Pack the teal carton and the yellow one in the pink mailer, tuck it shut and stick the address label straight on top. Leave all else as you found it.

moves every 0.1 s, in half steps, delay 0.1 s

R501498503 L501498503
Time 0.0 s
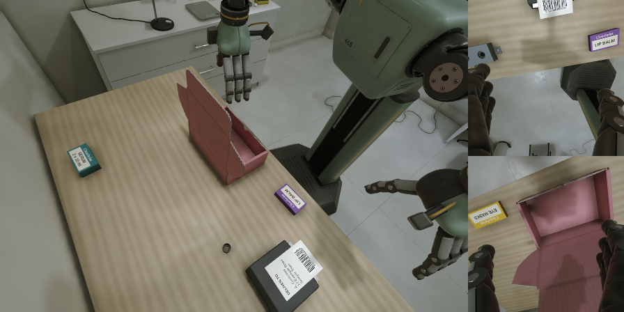C555 R508590377500600500532500405126t500425645i523574647m500574647r477574647e543510445 L585591280501600500468500595126t500576645i523426647m500426647r477426647e657508298

hold
L503498499501496503500
L504496491499490506500
L505496483501484509500
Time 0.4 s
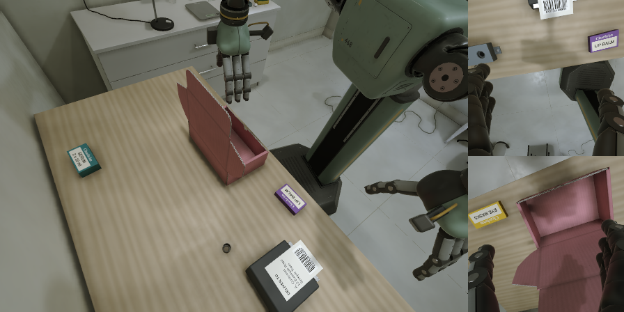C555 R507590377500600500532500405126t500425645i523574647m500574647r477574647e543510445 L585591280500600501466499594126t500576645i523426647m500426647r477426647e657508298

L505498478503478512500
L505500472506472516500
L505502467507466518500
L504506465509462519500
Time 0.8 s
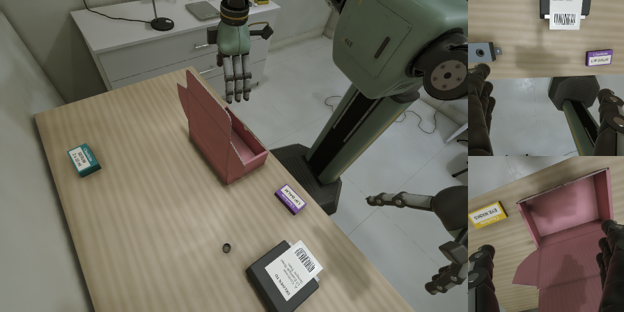C555 R507590377500600500532500405126t500425645i523574647m500574647r477574647e543510445 L585591274489599503449492586126t500576645i523426647m500426647r477426647e664514295

L500512465511460520500
L494516467513456521500
L489522469517456520500e524578469
L479526472520456519500e514586467
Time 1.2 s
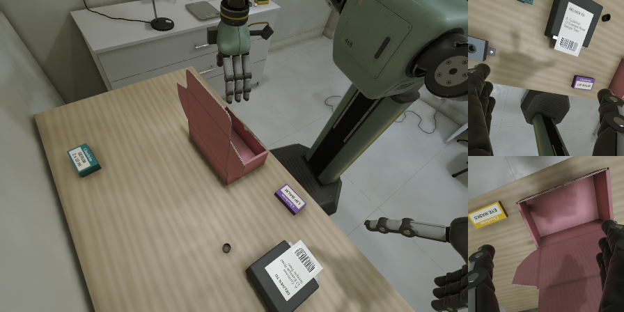C555 R508590377500600500532500405126t500425645i523574647m500574647r477574647e543510445 L584595266473596507428475564126t500576645i523426647m500426647r477426647e673526290

L468530478523458518500e503584468
L461532485523460516500e493582471
L449530493526462515500e480586470
L438528502527464514500e469582471
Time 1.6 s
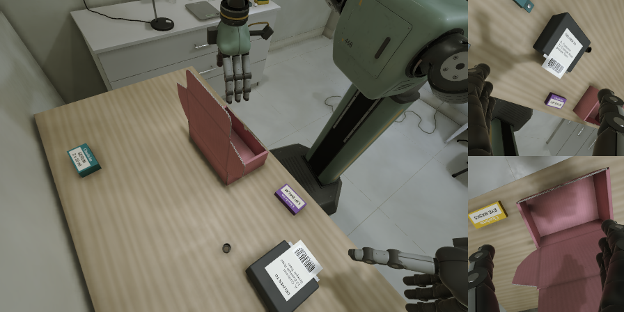C555 R507590377500600500532500405126t500425645i523574647m500574647r477574647e543510445 L576602261457589513417455533126t500576645i523426647m500426647r477426647e674545283

L431524508526468511500e454574474
L427516514522474509500e447562477
L423510522521476507500e442554482
L422504525519480506500e441546486
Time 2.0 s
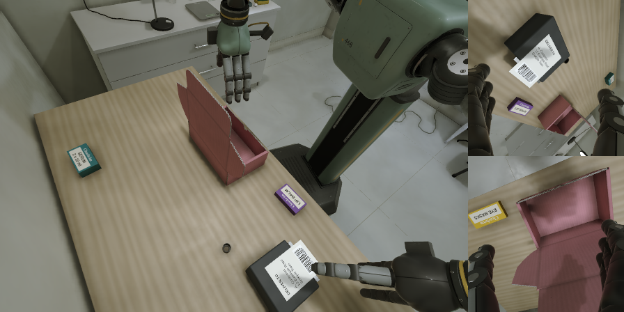C555 R507590377500600500532500405126t500425645i523574647m500574647r477574647e543510445 L557607264446582519416445501126t500576645i523426647m500426647r477426647e663563276

Re501502494 L425498527517482505500e437534489
L429492529514484504500e443524491
L435488529512488503500e442518493
R503498503 L444488529510490502500e446514494
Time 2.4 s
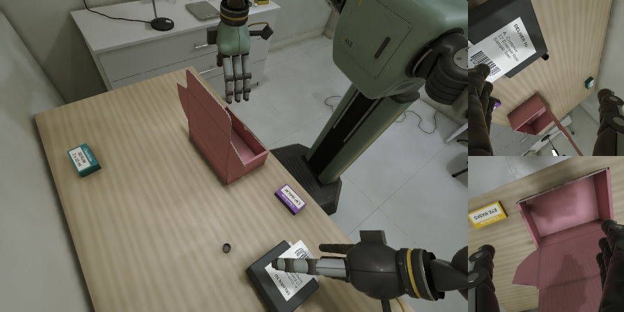C555 R507590377500600500532500405126t500425645i523574647m500574647r477574647e543510445 L542606269443579521418444486126t500576645i523426647m500426647r477426647e653568275

L455488524508492501500e458506497
L465488520504494500500e467502501
L477488514502496501500
L488492508502498501500
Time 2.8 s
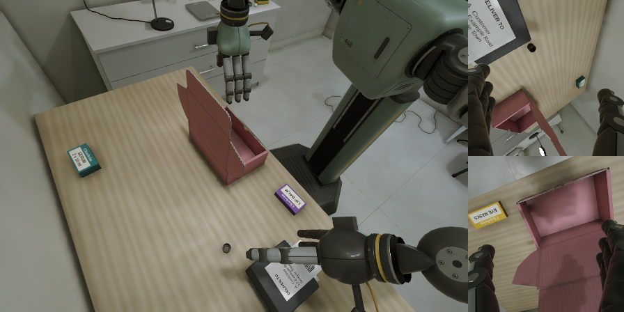C555 R507590377500600500532500405126t500425645i523574647m500574647r477574647e543510445 L532604273441578522419445478126t500576645i523426647m500426647r477426647e643570274

L498496506
hold
hold
hold
L501498503
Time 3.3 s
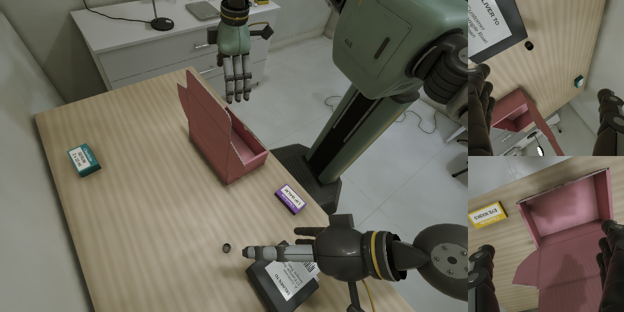C555 R508590377500600500532500405126t500425645i523574647m500574647r477574647e543510445 L532603274441577522420445478126t500576645i523426647m500426647r477426647e642570274

hold
L502496505
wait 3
R498504510500506500500t500503500i500497500m500497500r500497500 L507500520498498495500t500496500i500504500m500504500r500504500
R497512518500512500500t500507500i500493500m500493500r500493500 L509502541497494488500t500493500i500507500m500507500r500507500e491490501
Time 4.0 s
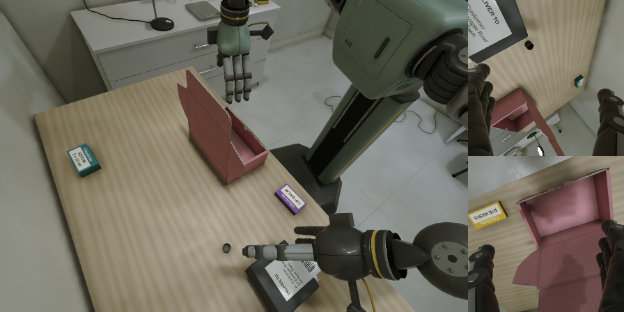C555 R508590377500600500532500405126t500425645i523574647m500574647r477574647e543510445 L532603274441577522419445478126t500576645i523426647m500426647r477426647e642570274

R494518524500516500500t500509500i500491500m500491500r500491500 L510502559497494481500t500490500i500509500m500509500r500509500e480480500
R492520529500518500500t500510500i500490500m500490500r500490500e488508503 L513502566496492479500t500490500i500510500m500510500r500510500e470476500
R490522528500520500500t500509500i500490500m500490500r500490500e481516520 L512504568494492478500t500491500i500510500m500510500r500510500e469464502
R493522527497520501500t500508499i500489499m500489499r500489499e476518525 L514504569494492478500t500492500i500511500m500511500r500511500e468448504
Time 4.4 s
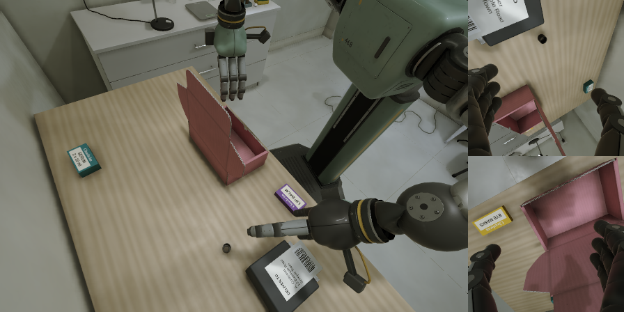C555 R506595382500600500519500402109t500435646i523562647m500562647r477562647e539512450 L535605287452586516414456475109t500564645i523438647m500438647r477438647e638564274

R492522529499520502500t500506499i500489499m500489499r500489499e479518524 L513502571495492476500t500494500i500511500m500511500r500511500e465438507
R492522529500522500500t500506500i500490500m500490500r500490500e483516519 L514504569497492477500t500494500i500511500m500511500r500511500e459438511
R490526533500526500500t500507500i500496500m500496500r500496500 L517506579496492474500t500493500i500511500m500511500r500511500e449428517
R487534540500530500500t500508499i500497500m500497500r500497500 L519510597494490467500t500492499i500511500m500511500r500511500e427414530
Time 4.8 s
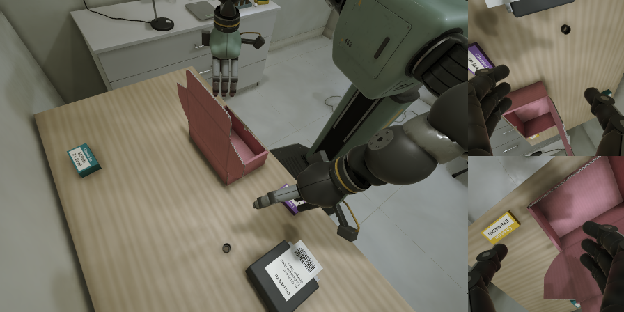C555 R504599387500600500505500400091t500442645i523550646m500550646r477550646e536515455 L537606299464593511410469471091t500558646i523450647m500450647r477450647e632554275

R485538546500532500500t500501500i500498500m500498500r500498500 L521508609491488464500t500491499i500512500m500512500r500511500e410408544
R484538548500534500500t500510501i500491500m500491500r500491500 L521508609491486464500t500491500i500512500m500512500r500512500e401414558
R485538546500534500500t500501500i500499500m500499500r500499500 L519508593493488466500t500490500i500512500m500512500r500512500e414426559
R486536544500536500500t500503499 L517506568495492476500t500490500i500512500m500512500r500512500e437444551
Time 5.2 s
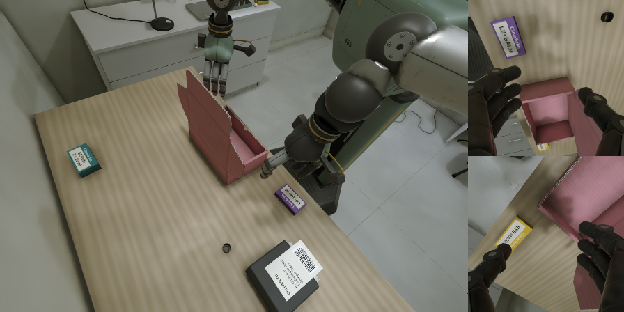C555 R500608396500600500481500402081t500447645i523546646m500546646r477546646e531520463 L542608321488599503407490463068t500549645i523463647m500463647r477463647e615535284

R486538544500536500500t500501499 L510504537499496487500t500490500i500512500m500512500r500512500e464468533
R486536544499534502500 L505500513501498494500t500490500i500506500m500506500r500506500
R486538544502534501500 L503498503t500489500i500505500m500505500r500505500
R485538546500534500500 Lt500488500
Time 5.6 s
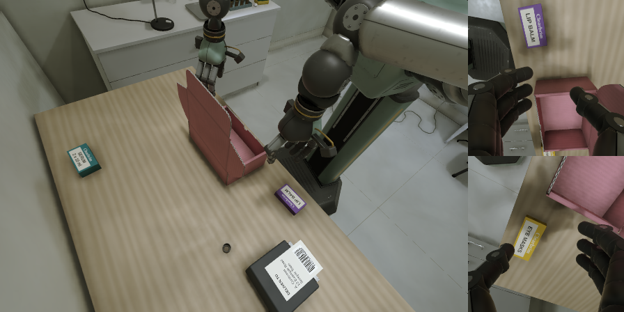C555 R496616405500600500455500411078t500451645i523547646m500547646r477547646e527525471 L545609330500600499409500459044t500538645i523476647m500476647r477476647e607526292

R485538546500534500500 Lt500488500
R485538546500536500500 Lt500496499i500503499m500503499r500503499
R486538544500534500500 Lt500488496i500507498m500507498r500508498
R486538544500534500500 Lt500497500i500500499m500500499r500501500
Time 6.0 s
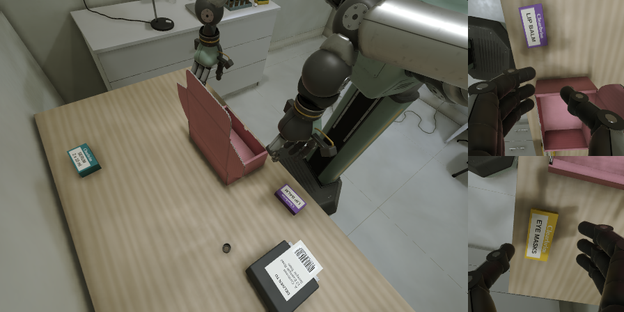C555 R492626416500600500430500428078t500451645i523547646m500547646r477547646e524533481 L545609330501600500409500459029t500526645i523480646m500480646r477479646e607527292

R489530537501528503500 Lt500494499i500501500m500501500r500502500
R494520525501520503500 Lt500501501i500497501m500497501r500496501
R496510514500512500500
hold
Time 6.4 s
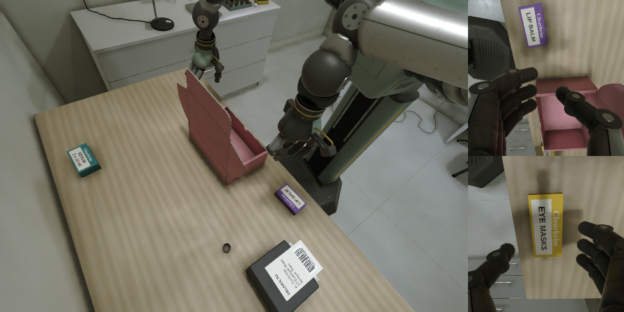C555 R490632423500600500418500443078t500451645i523547646m500547646r477547646e523537485 L545609330501600500409500459023t500522644i523481646m500481646r477481646e607527292

Lr500499500
Li500499500m500499500
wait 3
R504498502
hold
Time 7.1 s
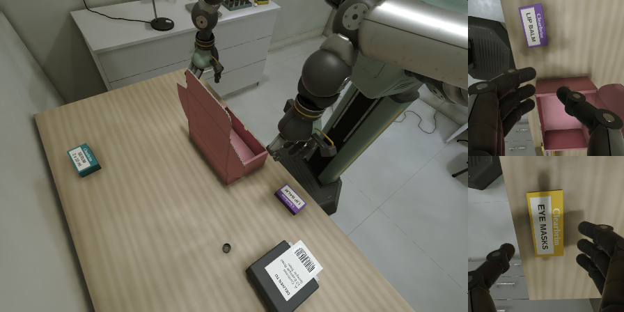C555 R489632423500600500418500443078t500451645i523547646m500547646r477547646e523537485 L545609330501600500409500459026t500522644i523479646m500479646r477479647e607527292

hold
hold
R502504501t500501500i500499500m500499500r500499500
R502514501
R503528499e496510490
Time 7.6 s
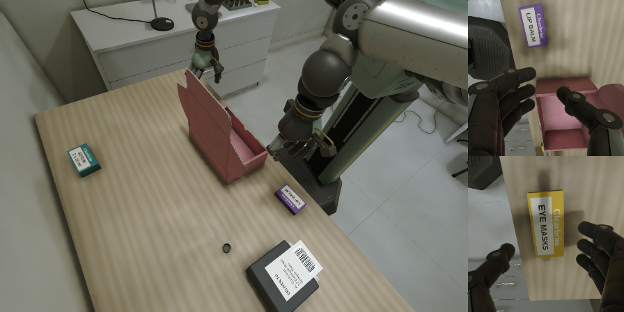C555 R490633423500600500418500443078t500451645i523547646m500547646r477547646e523538485 L545609330500600500409500459026t500522644i523479646m500479647r477479647e607527292

R503538499
R502540501
R504540502t500501500i500498500m500498500r500498500
R504538502t500505500i500495500m500495500r500495500
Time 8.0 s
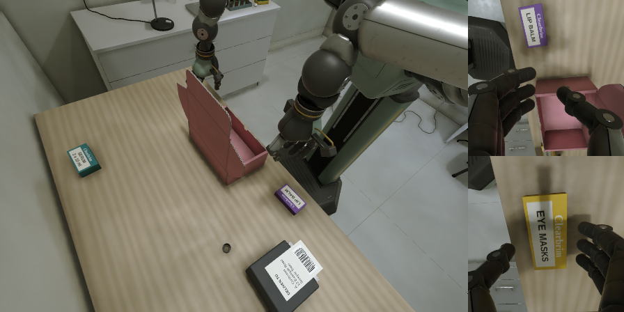C555 R490642423500600500418501443077t500452645i523546646m500546646r477546646e522541484 L545609330501600500409500459026t500522644i523479646m500479647r477479647e607527292

R502534501i500495500m500495500r500495500
R502520501i500495500m500495500r500495500
Rt500505500i500495500m500495500r500495500
Rt500505500i500495500m500495500r500495500
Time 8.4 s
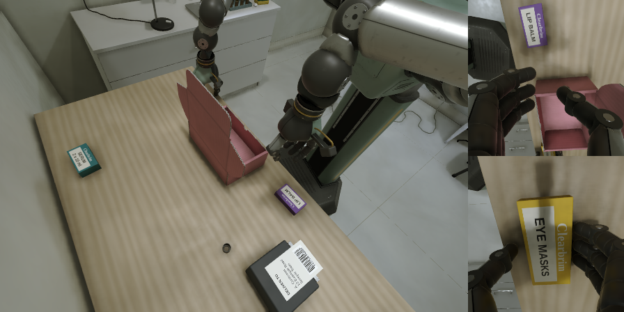C555 R490648423500600500418500443067t500456645i523541646m500541646r477541646e520545483 L545609330501600500409500459026t500522644i523479646m500479646r477479647e607527292

Rt500505500i500495500m500495500r500495500
Rt500505500i500495500m500495500r500495500
Rt500505500i500495500m500495500r500495500
Rt500505500i500495500m500495500r500495500
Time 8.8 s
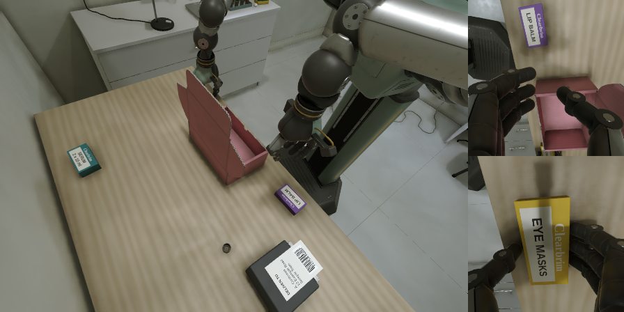C555 R490648423500600500418500443056t500461645i523535646m500535646r477535646e520545483 L545609330500600500409500459026t500522644i523479647m500479647r477479647e607527292

Rt500505500i500495500m500495500r500495500
Rt500501500i500500501m500500501r500500501
Rt500506500i500498500m500498500r500498500
Rt500511498i500496499m500496499r500496499
Rt500514497i500493498m500493498r500493498
hold
Rt500514498i500492499m500492499r500492499
R502494501 L502494501
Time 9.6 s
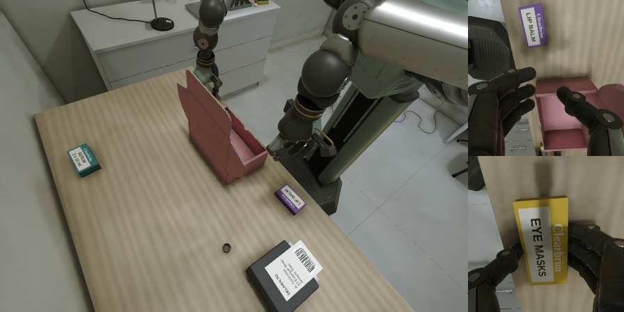C555 R490648423500600500418500443050t500465645i523532646m500532646r477532646e520545483 L545609330501600500409500459026t500522644i523479646m500479647r477479647e607527292

R502484501e500484496 L502484501e497486501
R502468501e500468496 L502468501e497470501
R502456501e500460496 L502456501e497462501
R503450503e501460498 L504452502e497460501
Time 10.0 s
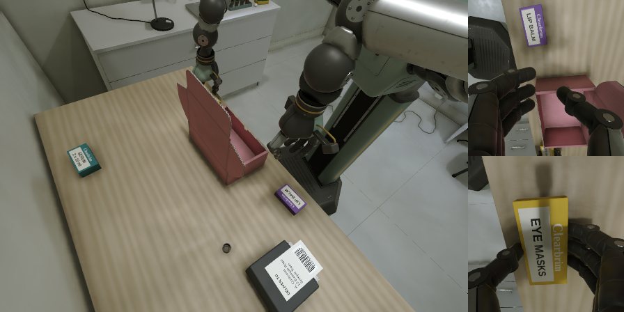C555 R490644423500600500418500443050t500465645i523532647m500532647r477532647e521541483 L545606330500600500409500459026t500522644i523479646m500479647r477479647e607523292

R501452503e499460497 L502452501e497458501
R502452501e500458496 L501454503e497456503
R502460501e500462496 L501462503e495462502
R502462501e500464496 L502462501e496464500
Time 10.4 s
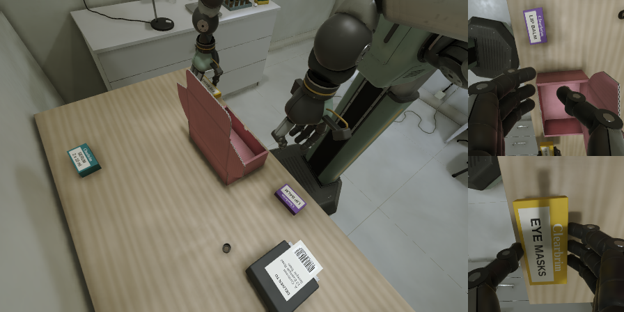C555 R490634423500600500418500443050t500465645i523532647m500532647r477532647e521532483 L545595330500600500409500459026t500522644i523479646m500479646r477479647e607514292

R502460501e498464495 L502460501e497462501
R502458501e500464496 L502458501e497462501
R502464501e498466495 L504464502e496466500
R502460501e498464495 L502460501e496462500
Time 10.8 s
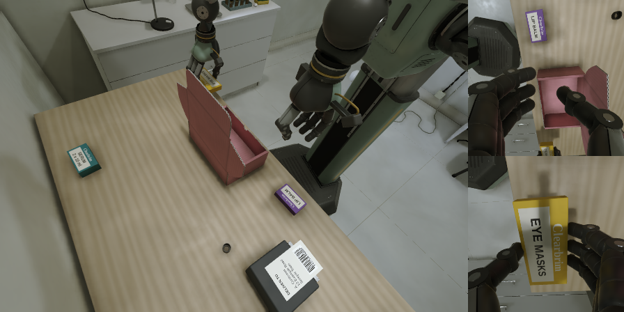C555 R490625423500600500418500443050t500465645i523532647m500532647r477532647e521523483 L545587330500600500409500459026t500522644i523479646m500479646r477479647e607505292

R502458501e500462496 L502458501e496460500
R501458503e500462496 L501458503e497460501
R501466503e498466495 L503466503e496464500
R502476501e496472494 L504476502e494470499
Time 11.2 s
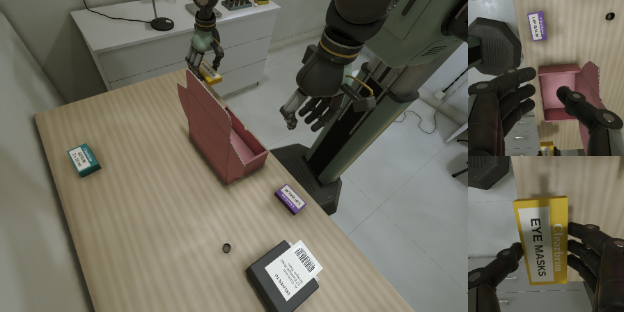C555 R490616423500600500418500443050t500465645i523532647m500532647r477532647e521512483 L545577330500600500409500459026t500522644i523479646m500479646r477479647e607494292

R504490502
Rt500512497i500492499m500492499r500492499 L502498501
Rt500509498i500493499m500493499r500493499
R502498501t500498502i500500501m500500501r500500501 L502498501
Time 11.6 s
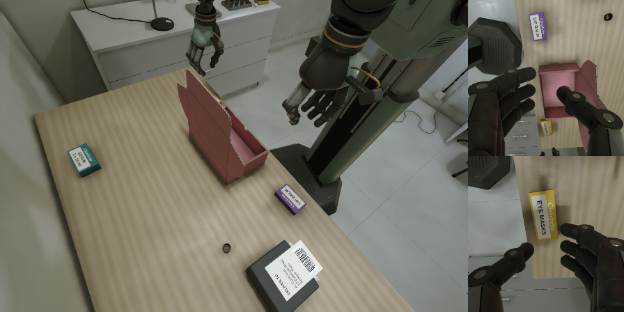C555 R490614423500600500418500443027t500478643i523523646m500523646r477523646e520511483 L545576330501600500409500459026t500522644i523479646m500479646r477479647e607493292

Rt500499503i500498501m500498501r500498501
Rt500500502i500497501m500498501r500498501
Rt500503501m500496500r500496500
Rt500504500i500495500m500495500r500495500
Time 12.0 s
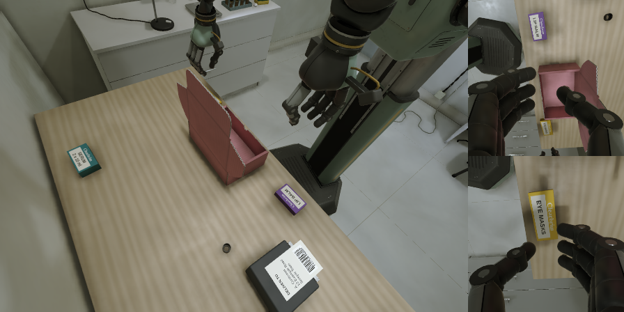C555 R490614423500600500418500443025t500478645i523521646m500521646r477521646e520511483 L545576330501600500409500459026t500522644i523479646m500479646r477479647e607493292

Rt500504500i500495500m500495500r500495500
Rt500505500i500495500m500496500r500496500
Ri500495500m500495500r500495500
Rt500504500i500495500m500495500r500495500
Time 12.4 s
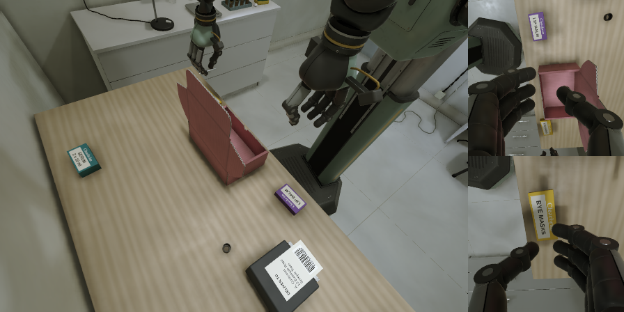C555 R490614423500600500418500443016t500483645i523516647m500516646r477516646e520511483 L545576330501600500409500459026t500522644i523479646m500479646r477479647e607493292

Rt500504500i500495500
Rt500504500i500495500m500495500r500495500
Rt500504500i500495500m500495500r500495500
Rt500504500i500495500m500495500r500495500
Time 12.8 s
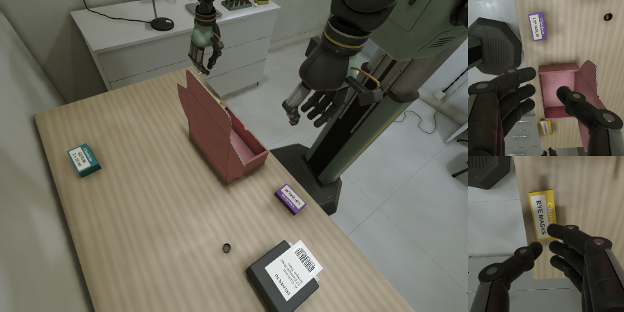C555 R490614423500600500418500443006t500487645i523510647m500511646r477511646e520511483 L545576330501600500409500459026t500522644i523479646m500479646r477479647e607493292

Rt500499500i500503500m500502500r500502500
R501504503t500494500i500508500m500507500r500507500
R503512503500498500500t500490500i500511500m500510500r500510500
R503518503t500489500i500512500m500512500r500512500
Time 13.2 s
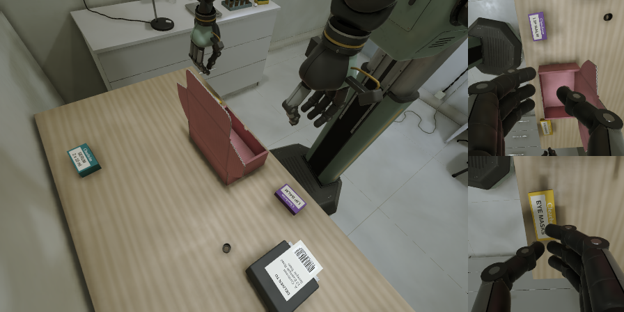C555 R490614423500600500418500443004t500488645i523510647m500510646r477510646e520511483 L545576330500600500409500459026t500522644i523479646m500479646r477479647e607493292

R504518502t500488500i500512500m500512500r500512500
R506526502500498500500t500488500i500512500m500512500r500512500
R505538504500496500500t500487500i500512500m500512500r500512500
R505546504499496502500t500487500i500512500m500512500r500512500
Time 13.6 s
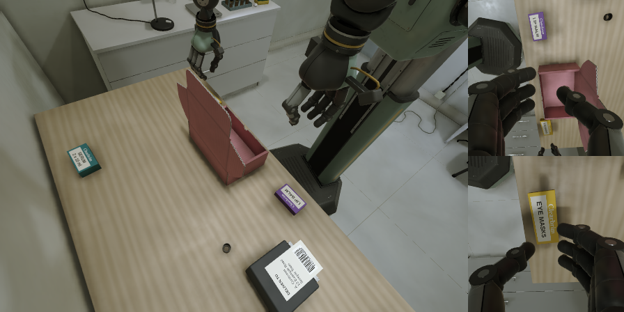C555 R490621424501600501419501442034t500474645i523526647m500526647r477526647e519516482 L545576330500600500409500459026t500522644i523479646m500479646r477479647e607493292

R505546504497496501500t500487500i500512500m500512500r500512500
R505536504t500488500i500512500m500512500r500512500
R505524504500498500500t500488500i500512500m500512500r500512500e498508490
R504518502t500490500i500509500m500509500r500509500e498508490
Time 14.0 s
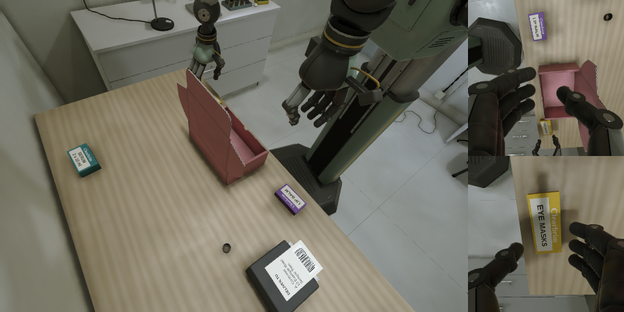C555 R491629424500600500420500440059t500461645i523538647m500538647r477538647e519520482 L545576330501600500409500459026t500522644i523479646m500479647r477479647e607493292

R502514501500498500500t500493500e498510495
R503510503r500503500
hold
R502500501i500501500m500501500
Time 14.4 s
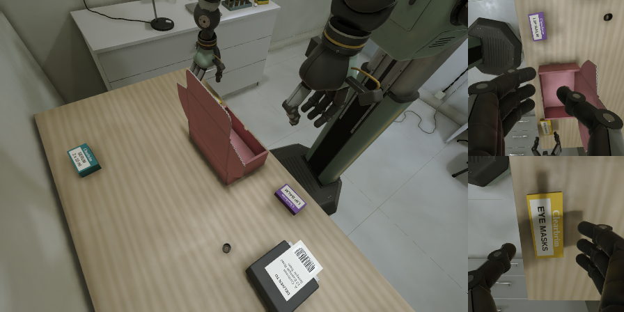C555 R491633424501600500421500439077t500452645i523547647m500547647r477547647e518521481 L545576330501600500409500459026t500522644i523479646m500479646r477479647e607493292

hold
Rt500501500i500499500m500499500r500499500
R502502501
R502510501
R501524503
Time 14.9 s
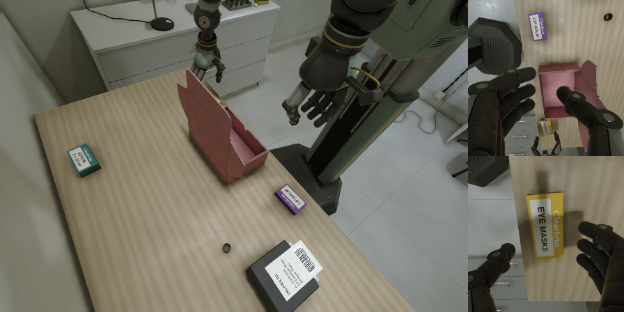C555 R491633424500600500421500439077t500452645i523546647m500546647r477547647e518522481 L545576330501600500409500459026t500522644i523479646m500479646r477479647e607493292

R499534502499498502500
R499538502
R501538503m500499500r500499500
R504538502500500500500t500504500i500496500m500496500r500496500
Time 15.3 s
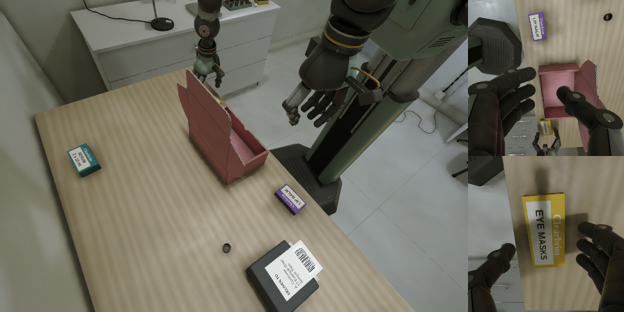C555 R490640424500600500421500438076t500452645i523546647m500546647r477547647e518526480 L545576330501600500409500459026t500522644i523479646m500479646r477479647e607493292

R502536501i500495500m500495500r500495500
R502522501t500504500i500495500m500495500r500495500
Rt500504500i500495500m500495500r500495500
R502498501t500504500i500495500m500495500r500495500
